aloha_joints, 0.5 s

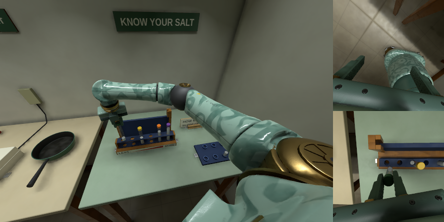R joints 91 18 -84 70 108 -107 100, 599 -110 1027, 18 -5 -98, -25 -97 0, 22. L joints -11 9 -7 119 51 -126 55, 278 240 761, 0 0 -100, 0 -100 0, 110. Torso joints 367. Base. Head -38 37. Camera 125 -52 1418, 63 -49 -60, -61 -79 0
[-0.195, 0.161, -0.118, 2.076, 0.897, -2.199, 0.960, 1.00, 1.580, 0.310, -1.467, 1.225, 1.881, -1.866, 1.748, 0.20, 0.367, 0.000, 0.000, 0.000, -0.656, 0.643]

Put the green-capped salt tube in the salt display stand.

[-0.195, 0.162, -0.118, 2.075, 0.898, -2.199, 0.959, 1.00, 1.570, 0.244, -1.447, 1.077, 1.839, -1.832, 1.650, 0.16, 0.367, 0.000, 0.000, 0.000, -0.655, 0.644]
